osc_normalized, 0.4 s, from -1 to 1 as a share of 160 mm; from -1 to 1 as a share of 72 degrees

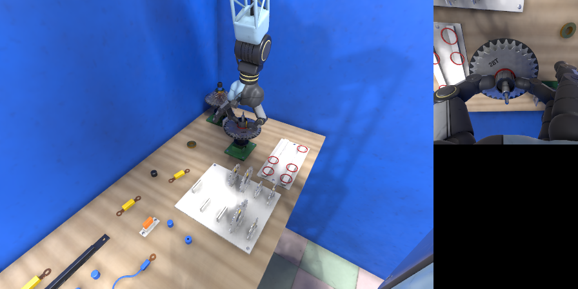R 699 -140 117, 5 1 -100, 91 42 5, 32, tips 0 -30 158, 30 100 174, 0 25 160, -30 100 173. Camera 184 282 597, 64 -39 -66, -53 -85 -1

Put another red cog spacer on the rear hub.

[-0.002, 0.001, -0.001, 0.000, 0.000, 0.000, 0.55, 0.000, -0.021, 0.005, 0.000, 0.000, 0.000, 0.000, 0.034, 0.013, 0.000, 0.000, 0.000]
